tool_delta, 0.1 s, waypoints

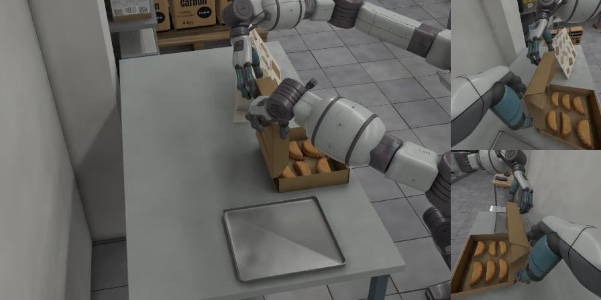R 58 942 1608, 32 94 -14, -32 -4 -95, 77, tips 22 9 154, 29 106 155, 6 106 155. L 96 941 1358, 20 94 28, 73 5 -69, 54, tips 21 -21 153, 30 -95 154, 6 -95 154. Base. Camera 1195, -3 60 80, 100 5 0

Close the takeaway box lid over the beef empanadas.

R513509505500499499501t500500500i500500500m500499499 L516495505500500501499t500500500i500500500 B500500500
